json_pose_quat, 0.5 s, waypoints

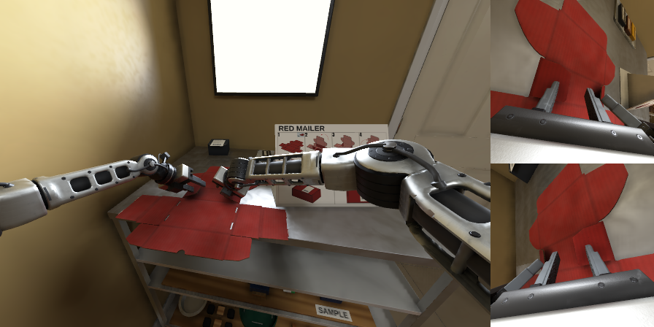R 643 57 908, 67 28 -69, -17 -85 -50, 50. L 663 170 907, 52 -50 -69, -16 -85 50, 50. Base. Camera 132 -2 1255, 90 -2 -43, -3 -100 0
{"right": {"position": [0.643, 0.057, 0.908], "rotation": [0.214, -0.905, 0.169, -0.328], "gripper": 0.050}, "left": {"position": [0.663, 0.170, 0.907], "rotation": [0.272, 0.919, -0.003, 0.285], "gripper": 0.050}, "base": [0.000, 0.000, 0.000]}

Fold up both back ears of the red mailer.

{"right": {"position": [0.644, 0.061, 0.897], "rotation": [0.215, -0.904, 0.169, -0.328]}, "left": {"position": [0.663, 0.167, 0.897], "rotation": [0.273, 0.919, -0.003, 0.284]}}
